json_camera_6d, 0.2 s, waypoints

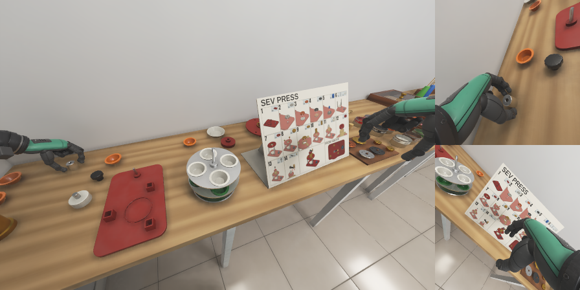R 393 0 339, 1 77 64, -49 -56 67, 63, tips 15 8 124, 24 86 126, 6 86 125, -10 40 66, -22 39 59. L -560 74 557, 0 77 64, -51 55 -66, 39, tips 15 -21 125, 24 -74 125, 6 -74 126, -10 -40 66, -21 -39 60. Base. Head 0 32. Camera 437, 0 -77 -64
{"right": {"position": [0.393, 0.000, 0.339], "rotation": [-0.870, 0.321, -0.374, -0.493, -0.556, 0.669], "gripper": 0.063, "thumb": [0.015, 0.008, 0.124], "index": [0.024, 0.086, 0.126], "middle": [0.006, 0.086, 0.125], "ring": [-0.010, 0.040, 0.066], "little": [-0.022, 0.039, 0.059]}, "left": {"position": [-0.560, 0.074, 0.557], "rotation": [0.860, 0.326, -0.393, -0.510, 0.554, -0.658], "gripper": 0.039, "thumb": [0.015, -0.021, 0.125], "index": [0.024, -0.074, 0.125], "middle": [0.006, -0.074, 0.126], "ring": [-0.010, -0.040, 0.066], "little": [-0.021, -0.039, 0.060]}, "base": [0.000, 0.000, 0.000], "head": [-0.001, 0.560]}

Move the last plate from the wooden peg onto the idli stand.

{"right": {"position": [0.393, 0.000, 0.340], "rotation": [-0.870, 0.321, -0.374, -0.493, -0.556, 0.669], "gripper": 0.063, "thumb": [0.015, 0.008, 0.124], "index": [0.024, 0.086, 0.126], "middle": [0.006, 0.086, 0.125], "ring": [-0.010, 0.040, 0.066], "little": [-0.021, 0.039, 0.059]}, "left": {"position": [-0.560, 0.073, 0.557], "rotation": [0.850, 0.336, -0.405, -0.526, 0.548, -0.650], "gripper": 0.017, "thumb": [0.015, -0.032, 0.125], "index": [0.024, -0.062, 0.125], "middle": [0.006, -0.062, 0.126], "ring": [-0.011, -0.040, 0.066], "little": [-0.021, -0.038, 0.059]}, "base": [0.000, 0.000, 0.000], "head": [-0.001, 0.560]}
